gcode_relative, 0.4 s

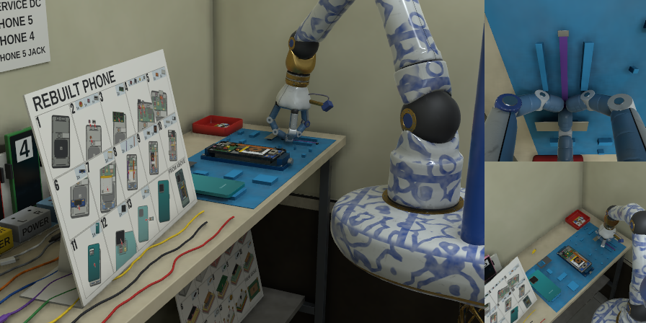R 454 -255 2, 15 0 -99, 50 86 8, 5, tips 0 -11 132, 9 5 132, -9 5 132. Base. Camera -145 1287 477, 41 -86 -31, -90 -43 0

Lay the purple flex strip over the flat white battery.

G91 G1 X0.0 Y-0.2 Z0.7 A0.0 B0.0 C0.0 S2.5
M100 (thumb) 0.0 1.1 -0.1
M100 (index) -1.4 -0.8 -0.3
M100 (middle) 1.2 -1.1 -0.9
